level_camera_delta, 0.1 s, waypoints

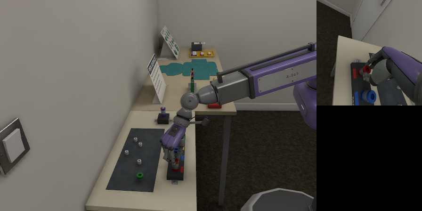R 29 606 718, 1 100 0, -69 1 -72, 19, tips 15 29 122, 23 64 122, 6 63 123, -8 28 65, -17 31 57. Base. Camera 671, -3 46 89, 100 6 0

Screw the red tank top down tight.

R501501500501552501485t502513496i499493498m500493497r500500499l501500501 B500500500
